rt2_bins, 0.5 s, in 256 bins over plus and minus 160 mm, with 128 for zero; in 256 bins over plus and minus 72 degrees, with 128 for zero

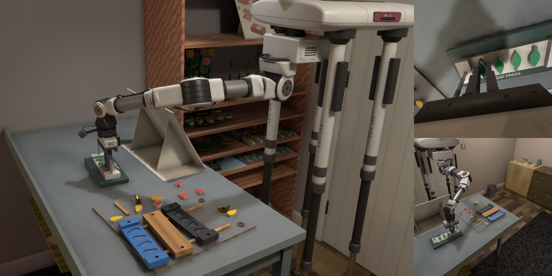R 815 -216 53, 0 0 -100, 0 -100 0, 13. Base. Camera 1135 1133 677, -45 -82 -35, -88 47 3

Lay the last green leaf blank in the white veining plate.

0 128 128 122 128 128 129 190 128 128 128
